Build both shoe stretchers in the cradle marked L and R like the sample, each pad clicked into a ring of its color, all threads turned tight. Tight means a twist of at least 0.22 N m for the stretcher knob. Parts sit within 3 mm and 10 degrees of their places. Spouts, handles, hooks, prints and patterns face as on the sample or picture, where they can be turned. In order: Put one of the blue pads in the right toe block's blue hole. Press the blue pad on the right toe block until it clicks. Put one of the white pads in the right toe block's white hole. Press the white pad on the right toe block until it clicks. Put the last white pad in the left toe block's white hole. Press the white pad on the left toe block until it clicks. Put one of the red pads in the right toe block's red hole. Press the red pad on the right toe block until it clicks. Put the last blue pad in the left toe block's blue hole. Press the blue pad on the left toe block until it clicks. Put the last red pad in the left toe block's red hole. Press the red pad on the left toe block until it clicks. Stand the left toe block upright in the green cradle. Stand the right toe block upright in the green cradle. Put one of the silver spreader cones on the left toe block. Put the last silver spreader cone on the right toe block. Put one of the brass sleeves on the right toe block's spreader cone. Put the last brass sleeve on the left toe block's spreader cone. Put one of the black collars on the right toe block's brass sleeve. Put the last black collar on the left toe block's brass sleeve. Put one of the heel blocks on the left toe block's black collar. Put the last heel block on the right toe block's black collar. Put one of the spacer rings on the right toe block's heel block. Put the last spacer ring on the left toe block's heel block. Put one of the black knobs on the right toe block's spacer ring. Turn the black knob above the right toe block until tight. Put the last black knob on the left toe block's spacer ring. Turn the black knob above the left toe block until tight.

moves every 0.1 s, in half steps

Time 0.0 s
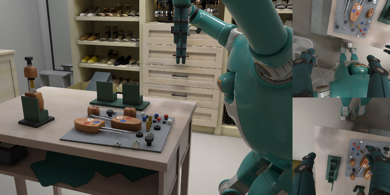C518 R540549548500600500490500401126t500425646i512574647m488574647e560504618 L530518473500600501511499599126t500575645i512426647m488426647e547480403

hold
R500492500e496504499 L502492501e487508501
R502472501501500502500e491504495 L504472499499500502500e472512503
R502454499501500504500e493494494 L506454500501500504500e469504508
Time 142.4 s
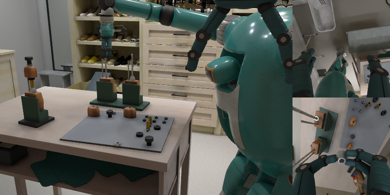C518 R460550556502600501503501400015t500483629i512516631m488514630e527505582 L538519353500600500412500548126t500575645i512426647m488426647e604490334

R462478593
R462482593502498501500
R463488589502496501500
R465494584
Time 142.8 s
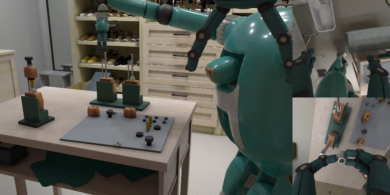C518 R453546576502600500505500400015t500483629i512516631m488514630e524504578 L539519353500600500412500548126t500575645i512426647m488426647e604490334

R471500567502498501500
R481504547502498501500
R489506526
R495506511
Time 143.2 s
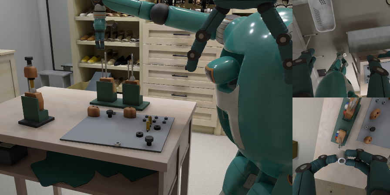C518 R449546587502600500506500400015t500483629i512516631m488514630e519503570 L538519353500600500412500548126t500575645i512426647m488426647e604490334

hold
hold
hold
hold
hold
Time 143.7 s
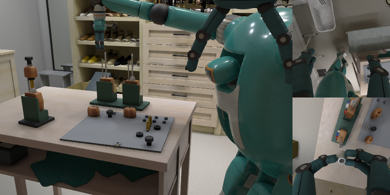C518 R448547588502600501507501400015t500483629i512516631m488514630e518503569 L538519353500600500412500548126t500575645i512426647m488426647e604490334

R508502500
R518502501501498502500
R522506502
R518512501
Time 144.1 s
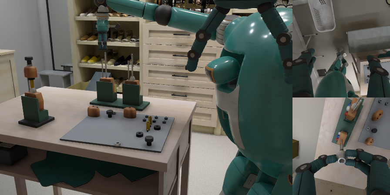C518 R451548588500600502507502400015t500483629i512516631m488514630e523504577 L538519353500600500412500548126t500575645i512426647m488426647e604490334

R510516501
R502514499
R501514498499500502500
R500516500498500508500e519502522
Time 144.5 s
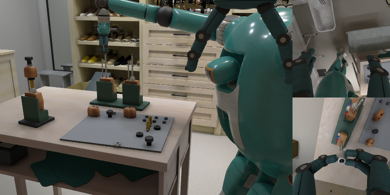C518 R453551588499600502508502400015t500483629i512516631m488514630e526506580 L538519353500600500412500548126t500575645i512426647m488426647e604490334

R501524502497500518500e540504544
R501532502497500526500
R502540501497500532500
R500540500496500536500
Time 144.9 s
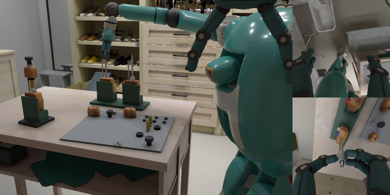C518 R452559588478598501507503400015t500483629i512516630m488514631e537508591 L538519353500600500412500548126t500575645i512426647m488426647e604490334

R502540501496500536500
R502540501497500534500
R500540500496500528500t500509495i500491497m500494497
R501538498496498522500t500508495i500493497m500495497
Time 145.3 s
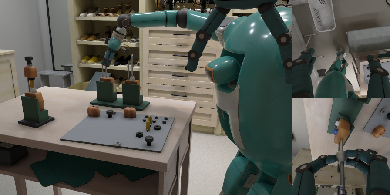C518 R452567588456590499507502400015t500482629i512516630m488514631e550509599 L539519353500600500412500548126t500575645i512426647m488426647e604490334

R500542500499498512500i500493498m500496498
R499544502
R498544499
R500540500
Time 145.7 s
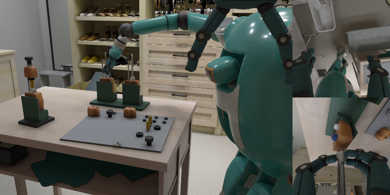C518 R452577588454589499508503400015t500482629i512516630m488514631e552511601 L538519353500600500412500548126t500575645i512426647m488426647e604490334

R500532500
R500522500
R499512502
hold
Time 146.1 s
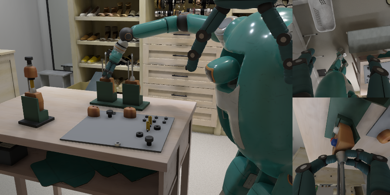C518 R452581588453588499508503400015t500482629i512516630m488514631e551513601 L538519353500600500412500548126t500575645i512426647m488426647e604490334

R500502500m500495496
Rt500509494i500492498m500494496
Rt500508496i500494499m500495497
R499502502500502500500t500503499i500498500m500498500
R499502502498504499500t500499500i500501500m500501500
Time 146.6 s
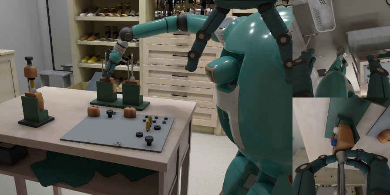C518 R452581588454589499507502400016t500482629i512517630m488514632e551513600 L538519353500600500412500548126t500575645i512426647m488426647e604490334

Rt500498500i500502500m500502500
R500500500t500497499i500503500m500504499
R500488500t500496500i500504501m500505500
R500474500501498502500t500495500i500506501m500508499
